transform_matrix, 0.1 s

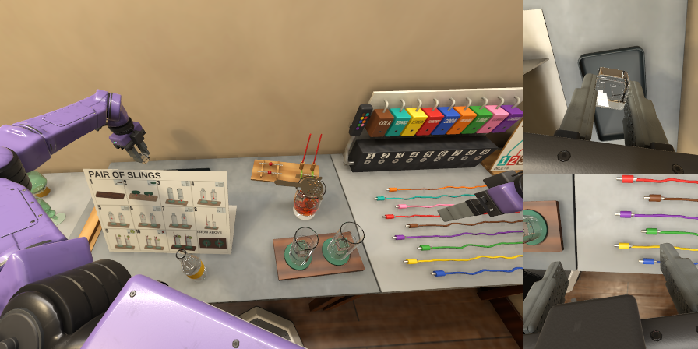R 504 -337 1119, 21 15 -97, 57 -82 0, 94. L 470 629 992, 1 0 -100, 100 6 1, 29. Base. Head 20 51. Camera 121 27 1537, 59 21 -78, 34 -94 0
right matrix: 0.791 0.573 0.214 0.504 0.553 -0.820 0.150 -0.337 0.261 -0.001 -0.965 1.119; gripper: 0.094
left matrix: -0.063 0.998 0.010 0.470 0.998 0.063 0.002 0.629 0.001 0.010 -1.000 0.992; gripper: 0.029
base: 0.000 0.000 0.000
head: 0.348 0.889

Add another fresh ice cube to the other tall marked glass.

right matrix: 0.791 0.573 0.214 0.504 0.552 -0.820 0.151 -0.337 0.262 -0.001 -0.965 1.118
left matrix: 0.205 0.979 0.000 0.482 0.979 -0.205 0.001 0.579 0.001 0.000 -1.000 1.021; gripper: 0.000
head: 0.346 0.889
